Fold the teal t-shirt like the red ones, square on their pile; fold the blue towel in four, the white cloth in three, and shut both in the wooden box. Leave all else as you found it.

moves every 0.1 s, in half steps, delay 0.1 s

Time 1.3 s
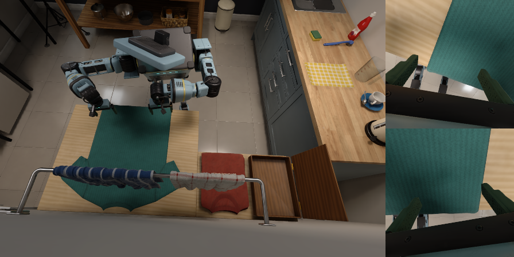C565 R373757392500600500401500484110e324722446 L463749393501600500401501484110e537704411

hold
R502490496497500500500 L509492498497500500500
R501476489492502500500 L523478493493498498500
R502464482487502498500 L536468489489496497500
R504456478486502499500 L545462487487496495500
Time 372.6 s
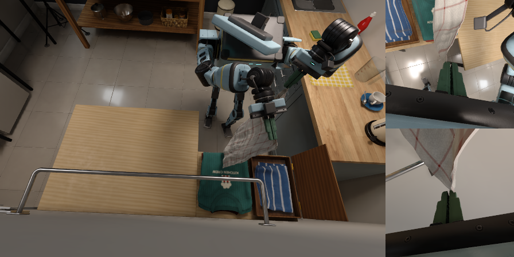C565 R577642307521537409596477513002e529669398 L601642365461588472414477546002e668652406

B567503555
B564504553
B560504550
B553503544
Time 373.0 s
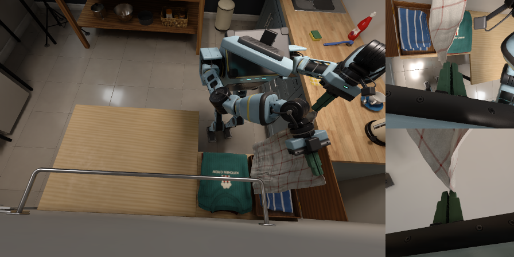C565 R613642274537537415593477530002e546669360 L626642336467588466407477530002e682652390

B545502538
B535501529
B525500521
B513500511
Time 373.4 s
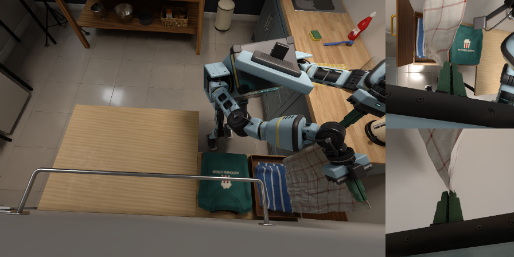C565 R640642258546537420589477540002e563669335 L645642321471588462405476519002e694652381

hold
hold
hold
hold
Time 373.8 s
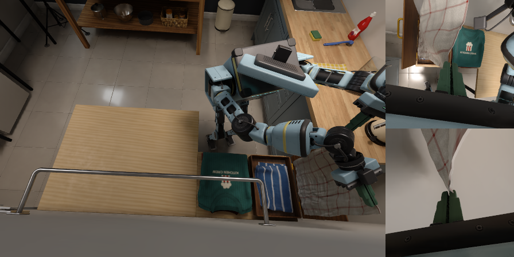C565 R644642256548537420588477542002e566669331 L648642319472588461404477517002e696652380

L502502496
hold
hold
hold
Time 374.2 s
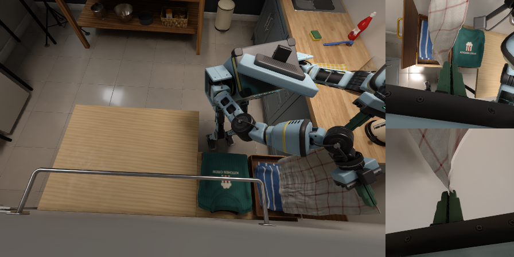C565 R644642256548537420588477542002e566669331 L647642319472588461404477517002e696652380

R500500500 L500500500
hold
hold
hold
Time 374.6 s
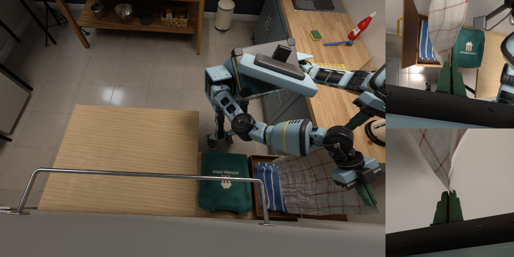C565 R644642256548537420588477542002e566669331 L647642319472588461404477517002e696652380

hold
hold
hold
hold
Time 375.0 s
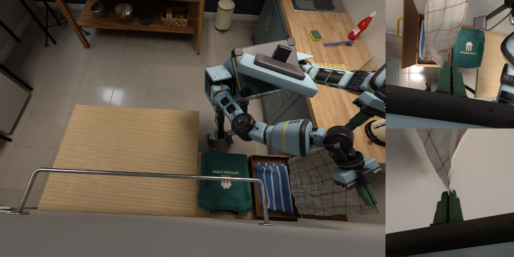C565 R644642256548537420588477542002e566669331 L647642319472588461404477517002e696652380

hold
hold
hold
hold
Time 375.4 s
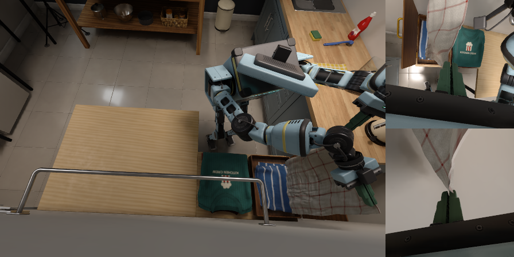C565 R644642256548537420588477542002e566669331 L647642319472588461404477517002e696652380

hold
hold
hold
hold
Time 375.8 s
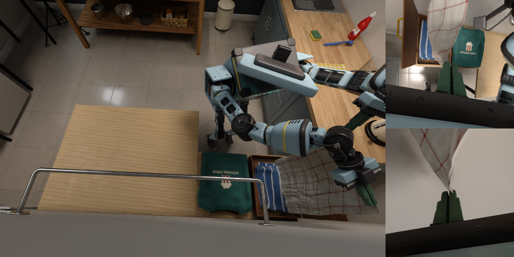C565 R644642256548537420588477542002e566669331 L647642319472588461404477517002e696652380

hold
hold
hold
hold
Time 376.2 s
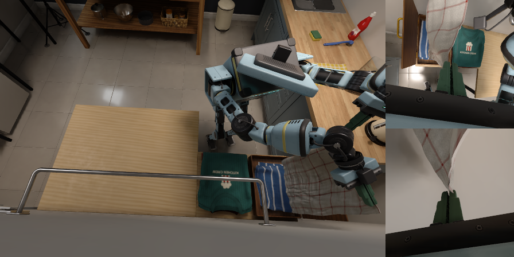C565 R644642256548537420588477542002e566669331 L647642319472588461404477517002e696652380

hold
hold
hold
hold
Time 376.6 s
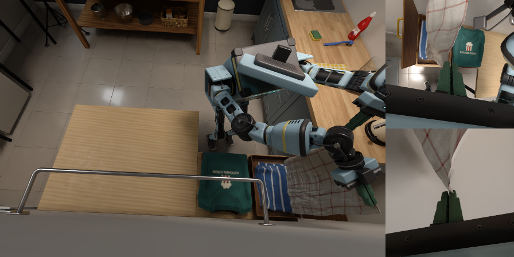C565 R644642256548537420588477542002e566669331 L647642319472588461404477517002e696652380

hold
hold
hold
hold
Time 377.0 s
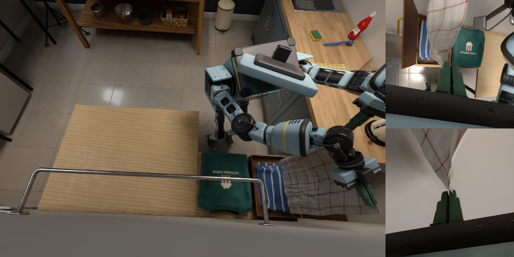C565 R644642256548537420588477542002e566669331 L647642319472588461404477517002e696652380

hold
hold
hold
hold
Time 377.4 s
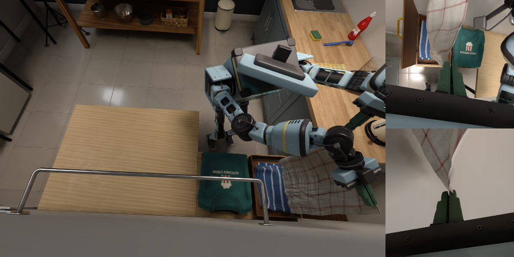C565 R644642256548537420588477542002e566669331 L647642319472588461404477517002e696652380

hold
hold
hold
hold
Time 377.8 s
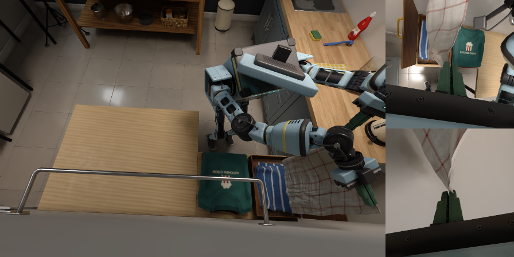C565 R644642256548537420588477542002e566669331 L647642319472588461404477517002e696652380

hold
R503506500 L503506500504500499500
R506512500503500500500 L506514500507500499500e501496501
R507518499 L506518500510500499500e501496504
R507522499503500500500 L508520500511500498500e499496501
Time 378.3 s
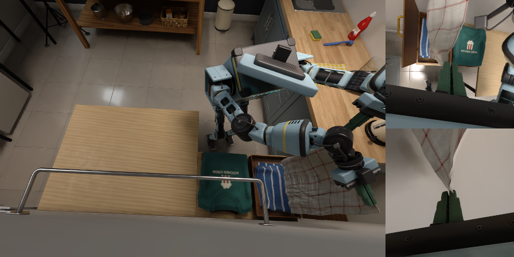C565 R644643256548537421588477542002e566669331 L648643319472589464404477516002e696652380

R507524499504500499500 L508524500513498496500e497500497
R507524499504500499500 L508524500513498496500e497498497
R510526502504498499500 L508526500516500497500e496500498
R511526501504498502500 L511526501516500497500e494500497
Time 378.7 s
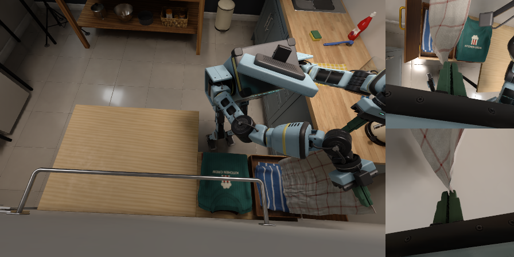C565 R646648256548539422588475541002e566672330 L650648319474592472404477513002e696652380

R510526499504500502500 L508526500516498497500e493498498
R510526499504500499500 L508526500514498498500e496502496
R508524500504500499500 L508522500513500496500e494502497
R507520499 L508520500513500496500e493500498
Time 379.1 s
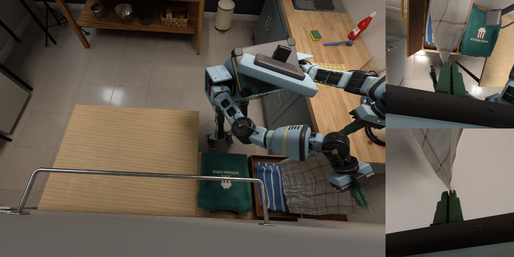C565 R648653256548542423588474541002e567675330 L652653319477595481403478510002e695652379

R508518500503500500500 L506518500511500498500
R506514500 L506514500507498499500
R503508500 L503508500504500499500
L503502500
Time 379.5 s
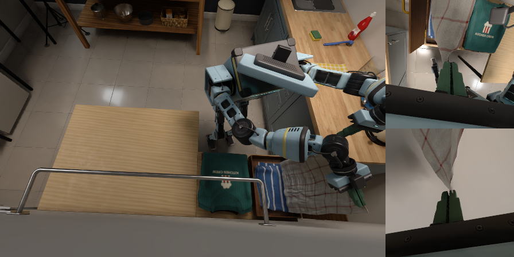C565 R649658256548544424588473540002e567676329 L653658319478597490403479508002e694652379

hold
R501500501 L500500500
hold
hold
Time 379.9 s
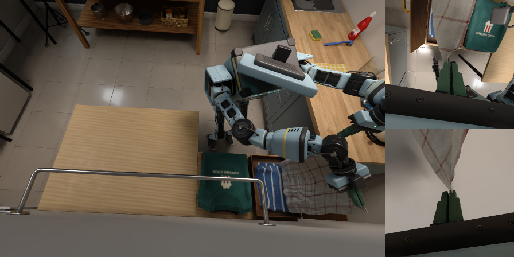C565 R650658256548543424587473540002e567677329 L654658319479597491402480509002e694653378

hold
hold
hold
hold
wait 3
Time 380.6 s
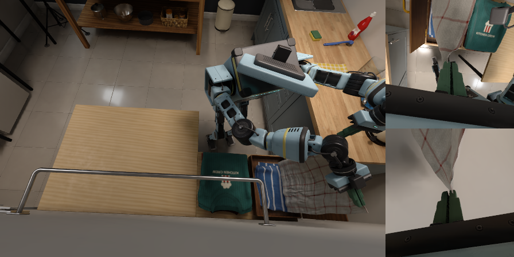C565 R650658256548544424587473540002e567677329 L654658319479597491402480509002e694653378

hold
hold
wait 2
R503500500 L504500499
R507500499499498499500 L510500499499498501500
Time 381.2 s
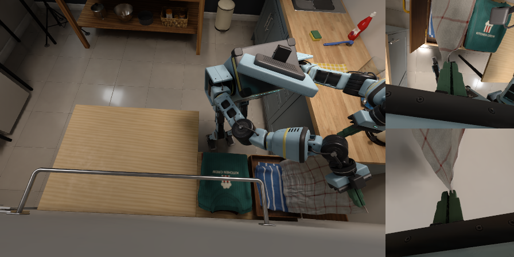C565 R650658256548544424587473540002e567677329 L654658319479597491402480509002e694653378

R511500498 L516502499497498500500
R513502499497498500500 L516502499497500500500
R514500501497498500500 L516500499497500500500
R513500499496498498500 L517500498497500500500
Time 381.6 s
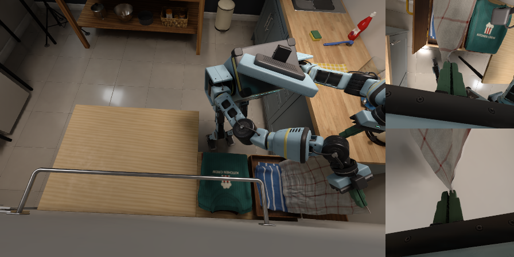C565 R652658256549542424587473541002e569677330 L656658319479597489402479508002e696653379

R514500498496498498500 L517500498497500500500
R516502499497498500500 L517500498497500500500
R513502499497498500500 L516500499497500500500
R508500500 L511500501
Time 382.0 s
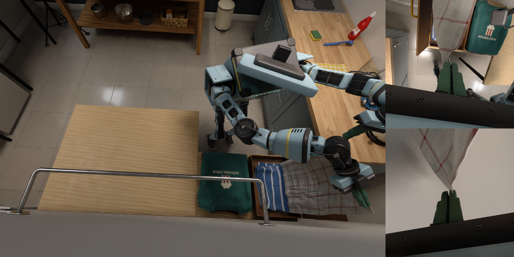C565 R654658255551540424586473543002e571677330 L659658319479597487403480509002e699654380

L506500500499500501500
hold
hold
hold
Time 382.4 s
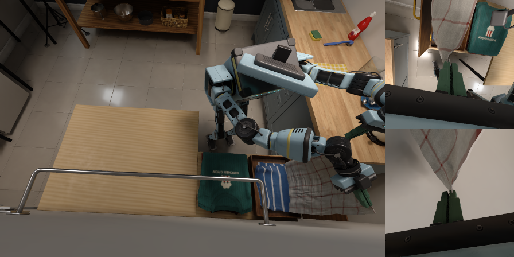C565 R656658255551539424586474544002e571677330 L661658319478597486403479509002e700654380

hold
hold
hold
hold
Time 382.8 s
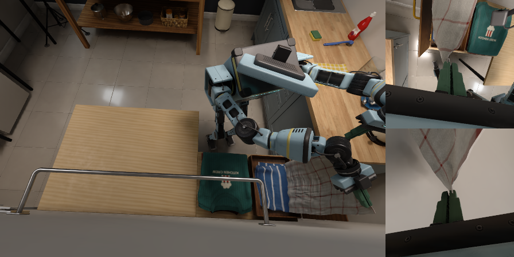C565 R656658255551539424586474544002e571677330 L661658319478597486403479509002e700654380

hold
R497506500 L494506500e504500504
R492514500503500500500 L490514501497500500500e512498508
R486518499504502502500 L486518502e514500509
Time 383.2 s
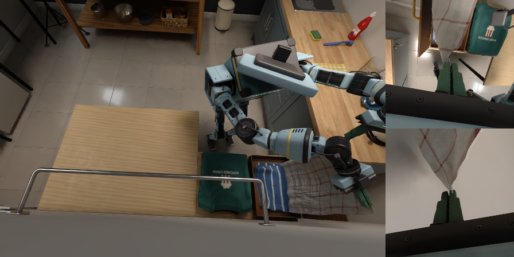C565 R656658255551539424586474544002e571678330 L661658319478597486403479509002e701654381

R484516501504502502500 L483518502497500500500e510500505
R479516500506504500500 L479516500e503502500
R473512500506504500500 L473512500
R469512501506504503500 L467514500501500501500
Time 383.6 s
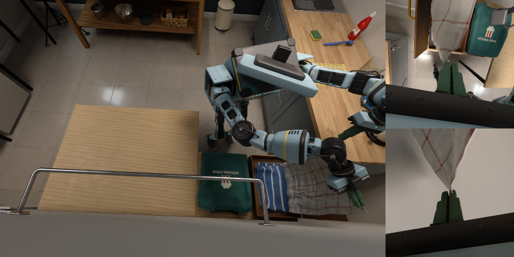C565 R652662255549542424587473541002e568680328 L657662319478596484403480510002e703654382

R467512503506504503500 L464512503500500503500
R467514503506504503500 L464512503500500503500
R466516501506504503500 L464514503
R466518501508504503500 L464518503
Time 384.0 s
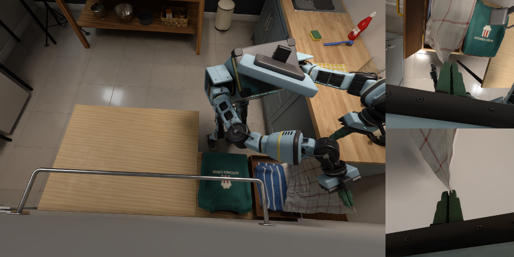C565 R645665256546546424589473537002e562682327 L650665319477596484403478510002e701655380

R466522501508506503500 L463520501
R469524501506506503500 L466522501
R469526501506506503500 L467524503
R472526501506504503500 L469526501
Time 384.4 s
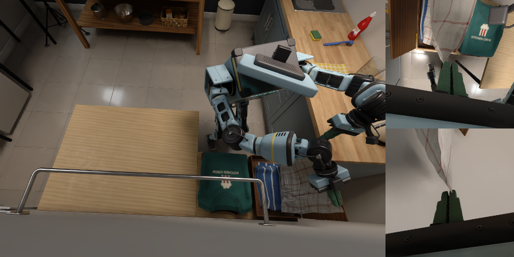C565 R638670256542551425591473533002e557684325 L642670320477596484403478510002e700657378

R472528501506504503500 L472528501e497504494
R474530502506504503500 L472530501e499506496
R474530502506504503500 L472530501e497508494
R476534500506506503500 L474534502
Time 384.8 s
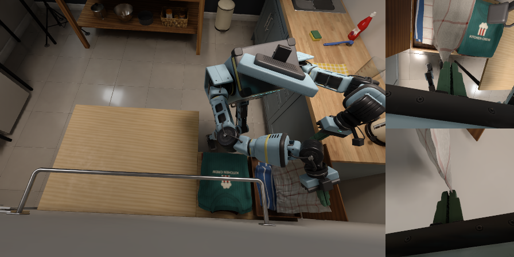C565 R632675257538555426592474529002e552687324 L636676320477596484403478510002e699658377

R476530500506506503500 L476530500
R480530502504504504500 L477530502
R480528502504504504500 L479528500
R482528501506504503500 L482528501
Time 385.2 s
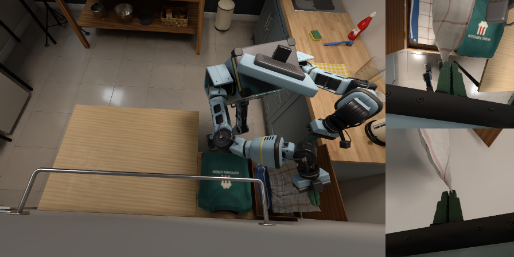C565 R627682257534558426594476524002e548691323 L631682320477596484403478510002e698661375

R483526499506504503500 L483526502
R484524501506504503500 L484524501
R486522502506504503500 L487522501500500497500
R487520501 L487520501
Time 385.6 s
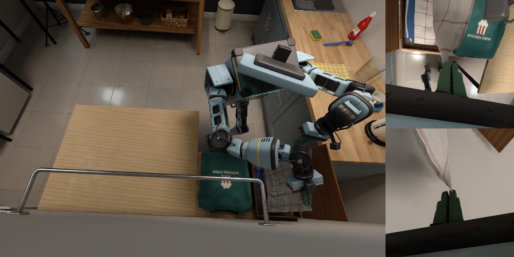C565 R623688257531562428595477521002e545693323 L627688321477596484403478510002e698663373

R492516500504502502500 L489518502
R494510500
L500502500
hold
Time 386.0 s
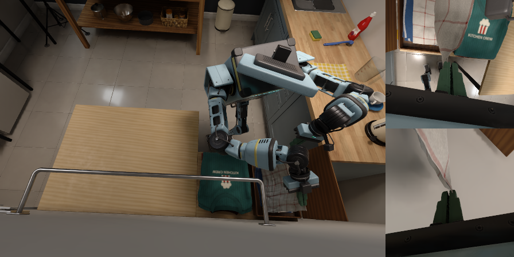C565 R621692257529564429596478519002e544694323 L625692321478596484403479510002e697664372

hold
hold
hold
hold
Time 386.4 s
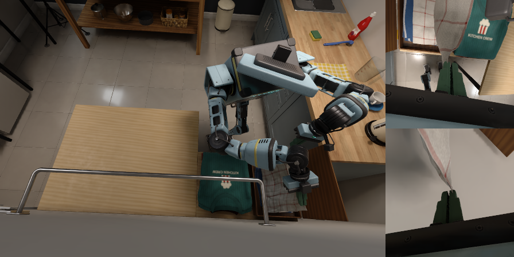C565 R621692257529564429596478518002e544695323 L625692321478596484403479510002e697664372

hold
hold
hold
hold
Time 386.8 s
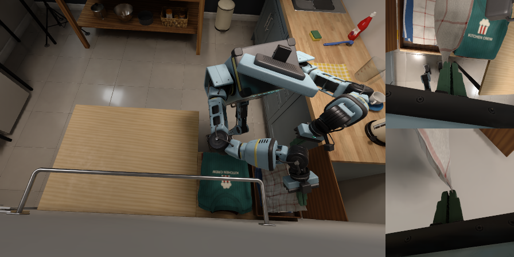C565 R621692257529564429596478518002e544695323 L625692321478596484403479510002e697664372

hold
hold
hold
hold
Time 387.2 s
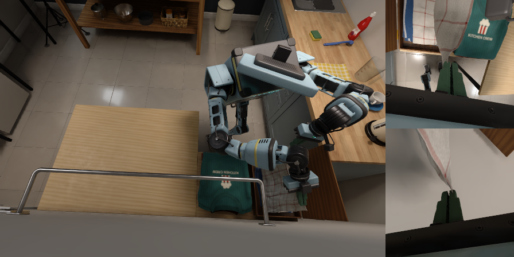C565 R621692257529564429596478518002e544695323 L625692321478596484403479510002e697664372

R492506500501502501500 L489504499
R483512502501504501500 L479508500
R480516502503504503500 L474512502e482492495
R483518502503504503500 L477514502500498500500e486494496
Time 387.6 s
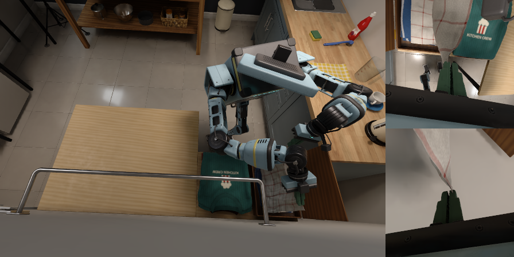C565 R619693257527565429596478517002e543695323 L622693321478596484403479510002e695665372

R490524501503502503500 L480516502
R497528500 L487522501
R500530500501502501500 L494526500499500499500
R500534500503502500500 L499532501497500497500
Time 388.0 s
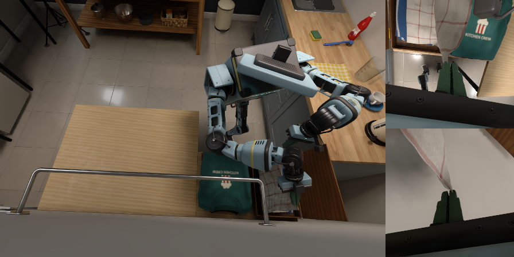C565 R617698258525567430597480515002e541698323 L618697321478596484403480509002e693665371

R504534499503498497500 L501536501
R510530499 L503536500497500497500
R520526498500496497500 L511532498499498496500
R531524499502496496500 L521528500499498496500
